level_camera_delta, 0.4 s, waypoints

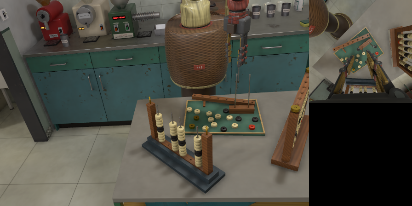R 275 507 1052, -1 100 2, 71 2 -70, 44. Base. Camera 781, -7 54 84, 99 12 0

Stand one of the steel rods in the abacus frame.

R507508499499503500500 B500500500
